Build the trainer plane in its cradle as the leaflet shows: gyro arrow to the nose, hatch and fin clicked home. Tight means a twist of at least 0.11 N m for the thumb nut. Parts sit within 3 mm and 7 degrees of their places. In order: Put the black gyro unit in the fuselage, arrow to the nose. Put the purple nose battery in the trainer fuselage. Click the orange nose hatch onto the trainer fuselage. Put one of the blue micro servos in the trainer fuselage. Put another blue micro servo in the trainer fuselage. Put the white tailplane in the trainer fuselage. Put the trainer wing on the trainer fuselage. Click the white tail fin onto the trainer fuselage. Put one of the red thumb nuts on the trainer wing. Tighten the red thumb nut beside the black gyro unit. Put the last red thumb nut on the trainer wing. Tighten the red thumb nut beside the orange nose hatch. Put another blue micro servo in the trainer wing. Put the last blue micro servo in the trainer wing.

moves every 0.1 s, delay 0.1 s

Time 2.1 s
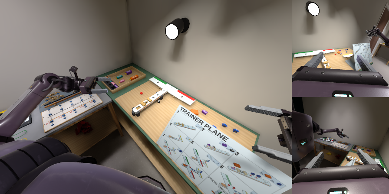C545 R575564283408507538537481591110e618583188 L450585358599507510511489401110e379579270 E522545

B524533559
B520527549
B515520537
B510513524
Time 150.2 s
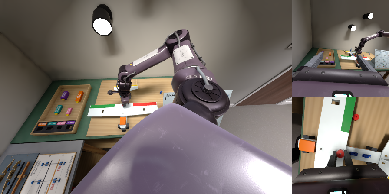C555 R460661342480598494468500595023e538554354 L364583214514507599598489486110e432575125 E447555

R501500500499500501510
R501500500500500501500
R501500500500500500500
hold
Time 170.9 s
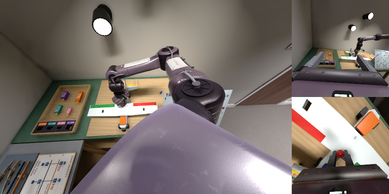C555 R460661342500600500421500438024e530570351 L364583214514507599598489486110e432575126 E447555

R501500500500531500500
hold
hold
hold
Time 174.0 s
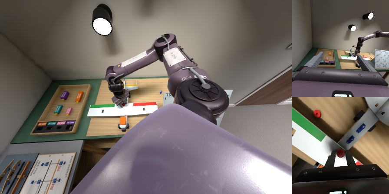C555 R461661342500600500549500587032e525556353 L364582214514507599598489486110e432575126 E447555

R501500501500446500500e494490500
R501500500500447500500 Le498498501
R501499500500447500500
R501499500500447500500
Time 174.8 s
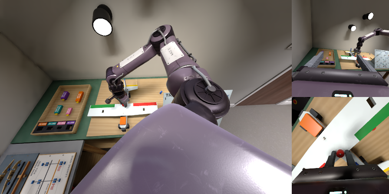C555 R460661342500600500410500543032e520549353 L364583214514507599598489486110e432575126 E447555

R501499500500480500500
hold
hold
R502500500
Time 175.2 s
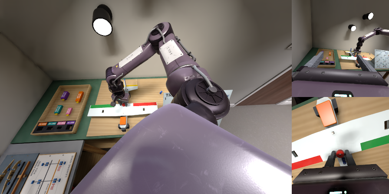C555 R460661342500600500401500517032e520548353 L364583214514507599598489486110e432575126 E447555

hold
hold
R502500500
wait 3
R501500500500500501479
R502500500500504501500
R502500501500522500500
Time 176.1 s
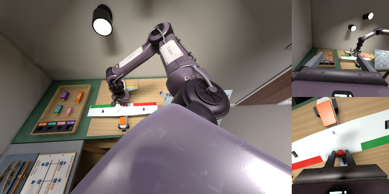C555 R461662342500600500402500518032e521548353 L364583214514507599598489486110e432575126 E447555

R501499501500542500500
R501499501500552500500
R501499500500554500500
R501500500500554500500e502507500 Le498499500
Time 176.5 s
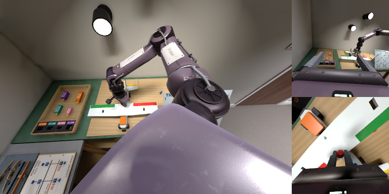C555 R461662342500600500424500565023e522551353 L364583214514507599598489486110e432575126 E447555

R502500500500553501500
R502499500500553500500
R502499500500554500500
R502500500500554500500
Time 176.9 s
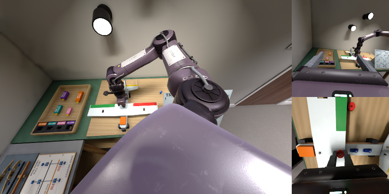C555 R461661342500600500506500600023e525556353 L364582214514507599598489486110e432575125 E447555

R502500500500554500500e501505500
R502499500500554500500
R501499500500553500500
R501500500500553500500
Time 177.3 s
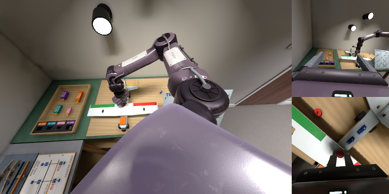C555 R461661342500600500577500564023e526558353 L364582214514507599598489486110e432575126 E447555

R501500500500554500500
R502499500500554500500
R501499500500553500500e499504499
R501499500500553500500
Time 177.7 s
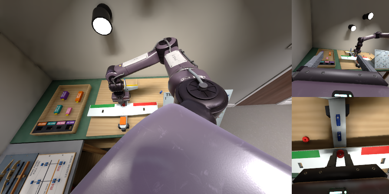C555 R461661342500600500599500487023e528561353 L364582214514507599598489486110e432575125 E447555

R501500500500553500500
R502500500500554500500
R501499500500554500500
R501499500500554500500
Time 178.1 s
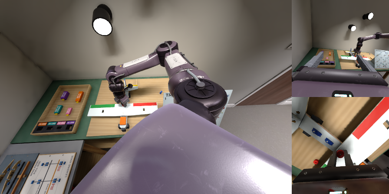C555 R461662342500600500567500426023e528564353 L364583214514507599598489486110e432575126 E447555

R501499500500553500500e499504499
R501499500500553500500
R501500500500554500500
R502500500500554500500
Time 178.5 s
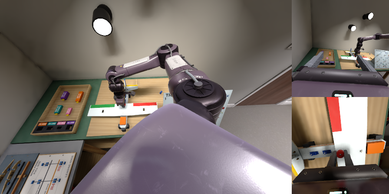C555 R461662342500600500492500400023e529567352 L364583214514507599598489486110e432575125 E447555

R501499500500554501500
R501499500500554501500e500504499
R501499500500549500500
R501499500500531500500
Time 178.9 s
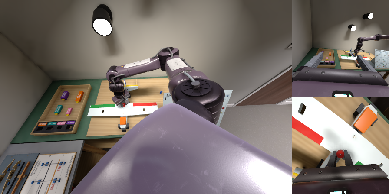C555 R461662342500600500416500446023e530570351 L364583214514507599598489486110e432575125 E447555

hold
hold
hold
hold
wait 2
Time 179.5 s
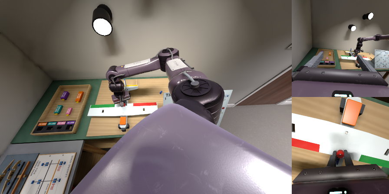C555 R461662342500600500408500461023e530571351 L364583214514507599598489486110e432575125 E447555

R501498500
hold
hold
hold
R501499501500500500510
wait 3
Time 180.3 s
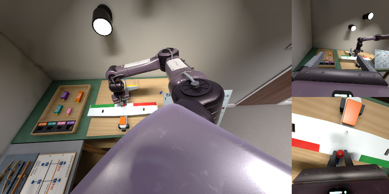C555 R461661342500600500408500461024e530570351 L364583214514507599598489486110e432575126 E447555

R502500500
hold
R502500499500488500500
R501500500500466500500
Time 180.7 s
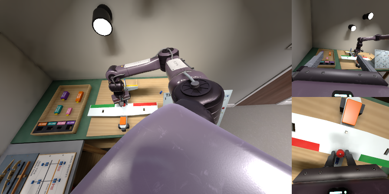C555 R461661342500600500409500459033e530570351 L364583214514507599598489486110e432575125 E447555

R501499500500451500500
R501500500500447500500e496492502
R501500500499447500500
R502499500499446500500
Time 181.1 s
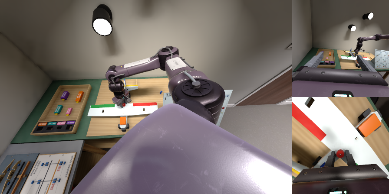C555 R460661342500600500458500409033e529567352 L364583214514507599598489486110e432575126 E447555

R502499500500446500500
R501499500500447500500
R501500500500446500500e495493501
R502500500500446500500
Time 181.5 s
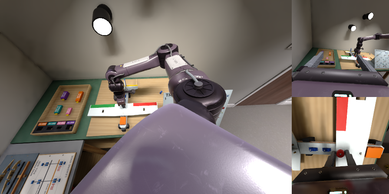C555 R460661342500600500528499404033e529566352 L364582214514507599598489486110e432575126 E447555

R501499500500446501500
R501500500500446501500
R501500500500447500500e494492501
R501499500500447500500
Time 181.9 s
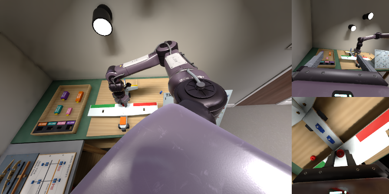C555 R461662342500600500594500465033e527562353 L364583214514507599598489486110e432575126 E447555

R501499500500446500500
R502500500500446500500
R501499500500446500500e494493500
R501499500500446500500
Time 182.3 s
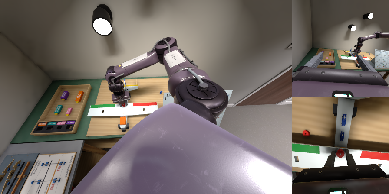C555 R461661342500600500590500544033e526559353 L364583214514507599598489486110e432575126 E447555

R502500500500446500500
R502500500500447500500e494492500
R501499500500447501500
R501499500500446501500
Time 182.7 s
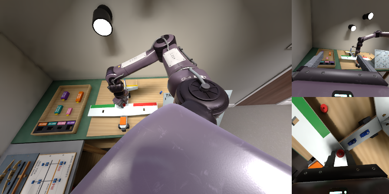C555 R461662342500600501529499596033e525556353 L364583214514507599598489486110e432575125 E447555

R502500500500446500500
R501500500500446500500e491489500
R501499501500446500500
R501499501500446500500
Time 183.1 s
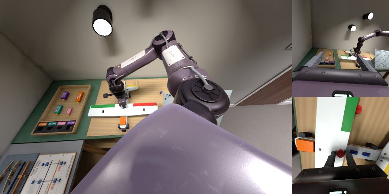C555 R460661342500600501449499586033e522551353 L364582214514507599598489486110e432575125 E447555

R501499500500459500500
R501500500500480500500
hold
hold
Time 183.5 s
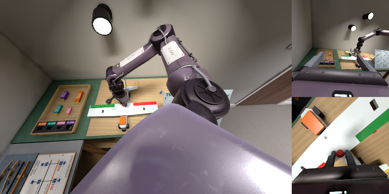C555 R460661342500600500415500553033e521549353 L364582214514507599598489486110e432575126 E447555

hold
R502499500500501500478
hold
hold
hold
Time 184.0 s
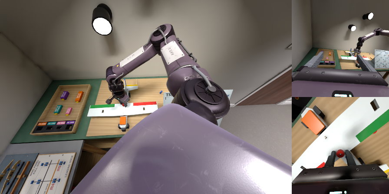C555 R461661342500600500415500553031e522549353 L364582214514507599598489486110e432575126 E447555

hold
hold
R501500500500511500500
R501500500500533500500
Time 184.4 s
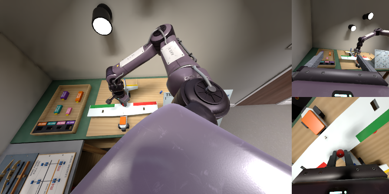C555 R461661342500600500419500559024e522550353 L364582214514507599598489486110e432575126 E447555

R501500500500547500500
R501500500500551501500
R501500500500552501500
R502500500500552500500e502505500
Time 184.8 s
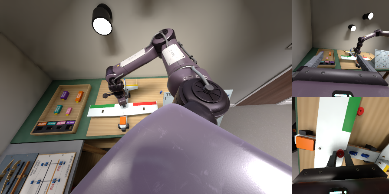C555 R460661342500600500481500598024e524554353 L364582214514507599598489486110e432575126 E447555

R502500500500552500500
R501500500500552500500
R501500500500552500500
R501500500500552501500
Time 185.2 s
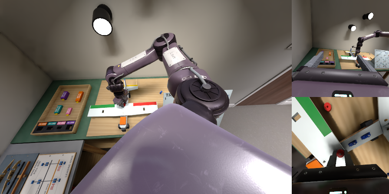C555 R461661342501600500557500582024e525558353 L364583214514507599598489486110e432575126 E447555

R501500500500552501500
R501500500500552500500e499506499
R501500500500552500500
R501500500500552500500
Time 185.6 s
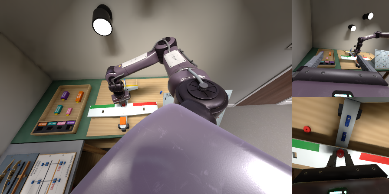C555 R460662342500600500598500517024e526561353 L364583214514507599598489486110e432575125 E447555

R502500500500552500500
R502500500500552500500e501504500
R501500500500553500500
R501500500500553500500
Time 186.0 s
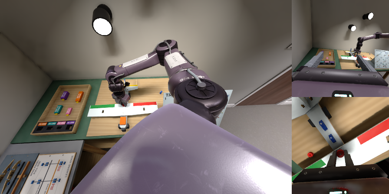C555 R461661342501600500581499442024e528563353 L364582214514507599598489486110e432575126 E447555

R501500500500552500500
R501500501500552500500
R501500501500541500500
R502500500500520500500
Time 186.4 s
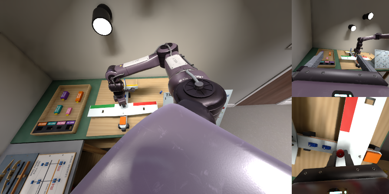C555 R460661342500600500522500403023e529566352 L364582214514507599598489486110e432575126 E447555

hold
R501500500
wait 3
R501501500
hold
hold
R501501500500516500500
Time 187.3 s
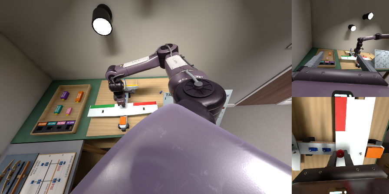C555 R460661343500600500518500402023e529566352 L364582214514507599598489486110e432575126 E447555

R501501500500530500500e498502499
R501501500500523500500
hold
hold
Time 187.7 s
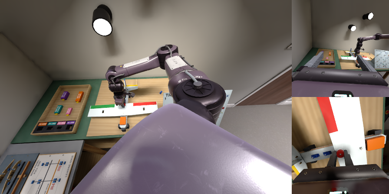C555 R460662343500600500489500401023e529567352 L364583214514507599598489486110e432575126 E447555

hold
R501501500500517500500
R501501500500531500500
R501501500500522501500
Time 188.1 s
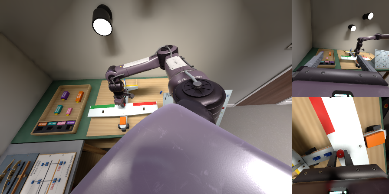C555 R460662342501600500472500404023e529568352 L364583214514507599598489486110e432575126 E447555

R501501500500508501500
hold
hold
R501501500500500500510
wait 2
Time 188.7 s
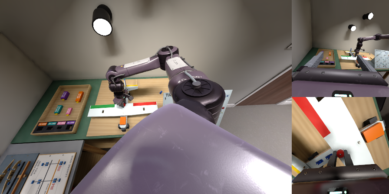C555 R460662342500600500460500409023e530569352 L364583214514507599598489486110e432575126 E447555

hold
R501500500
hold
R501500500500488500500
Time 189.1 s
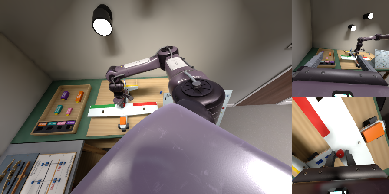C555 R460662342500600500460500409032e530569352 L364583214514507599598489486110e432575126 E447555

R501500500500468500500
R502500500500454500500e495494501
R502500500500449500500
R502500500500448500500
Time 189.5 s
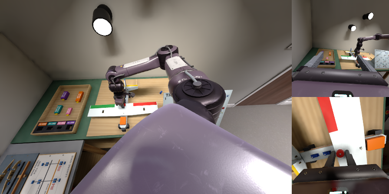C555 R460662342500600500510500400033e529567352 L364583214514507599598489486110e432575126 E447555

R501500500500448500500
R501500500500449500500e493493501
R501500500500449500500
R501500500500449500500
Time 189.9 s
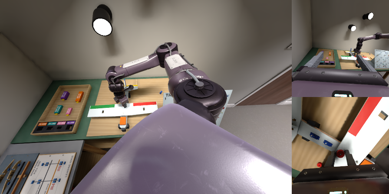C555 R460662342500600500571500429033e528564352 L364583214514507599598489486110e432575126 E447555

R501500500500449500500
R501500500500460500500
R502500500500480500500
hold
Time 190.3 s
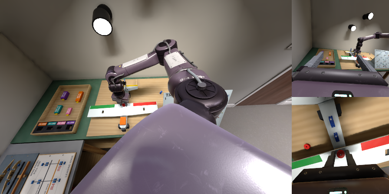C555 R460662342500600500600500493033e527562353 L364583214514507599598489486110e432575126 E447555

hold
R502500499500501500478
R502500499500504500500
R502500499500521500500e498499500
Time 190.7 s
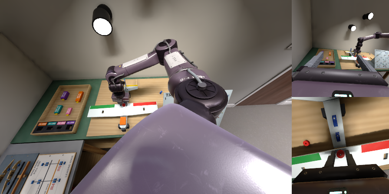C555 R461662342500600500600500496033e527562353 L364583214514507599598489486110e432575125 E447555

R501500500500539500500
R501500500500548500500
R501500500500550500500
R501500500500500500500
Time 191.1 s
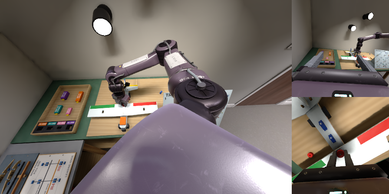C555 R461662342500600500587500450024e527563353 L364583214514507599598489486110e432575126 E447555

hold
hold
hold
hold
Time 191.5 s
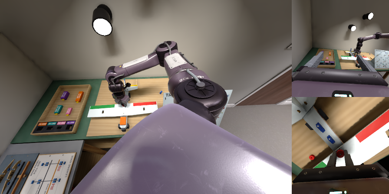C555 R461662342500600500587500450023e528564353 L364583214514507599598489486110e432575126 E447555

R501500500500503500500
R501500500500517500500
R502500500500529501500
R502500501500522501500
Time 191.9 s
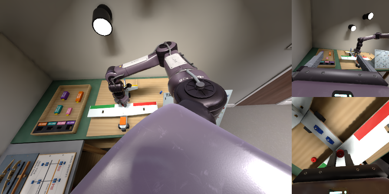C555 R461662342500600500577500437024e528564352 L364583214514507599598489486110e432575126 E447555

R501500501500509500500
R501500500
hold
R501500500500500500519
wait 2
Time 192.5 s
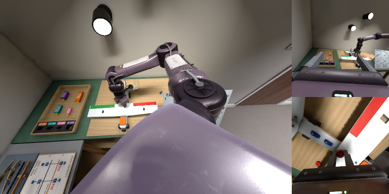C555 R461662342501600500568500427024e528565352 L364583214514507599598489486110e432575126 E447555

hold
hold
hold
R501499500
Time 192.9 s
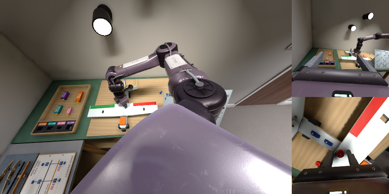C555 R461662342501600500568500427043e528565352 L364583214514507599598489486110e432575126 E447555

R501493500
R501487501e499493501
R498483505500496501500e500489502
R494481511500491501500
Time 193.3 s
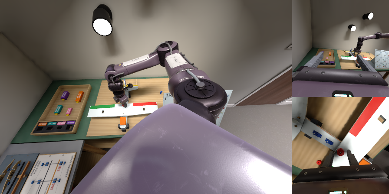C555 R460657343500600500570500428043e529562353 L364583214514507599598489486110e432575125 E447555

R485483523499486500500
R475487532499482500500
R469494535499481500500
R466500534499481501500
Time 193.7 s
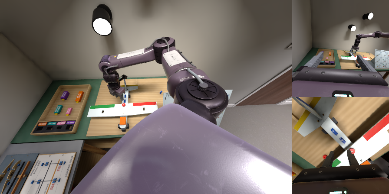C555 R451652353500600499583500445043e523560353 L364582214514507599598489486110e432575126 E447555

R463508529500481501500e452495488
R461515521501482501500e445496482
R462522508501481501500e447507476
R465528493501481500500e452518470
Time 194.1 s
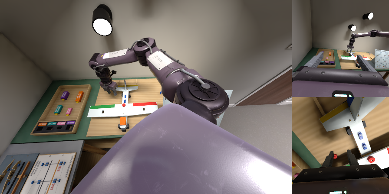C555 R433658364500600498597500474043e499560345 L364583213514507599599489486110e432575125 E447555

R473531478501481500500
R481531468501482500500
R491524470502485501500
R497515478501490501500
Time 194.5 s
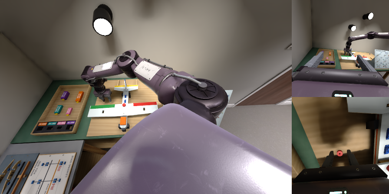C555 R423671353500600500600500501043e488567337 L364583214514507599598489486110e433575126 E447555

R501507489500495501500
hold
R501500500500500500500
hold
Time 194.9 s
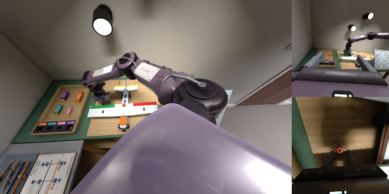C555 R423673350500600500600500505043e487568336 L364583214514507599598489486110e432575125 E447555

hold
hold
hold
hold
R503499500
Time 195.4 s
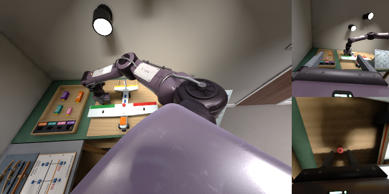C555 R423673350500600500600500505043e487568336 L364583214514507599598489486110e433575126 E447555

R503498500
hold
hold
hold
R501505499
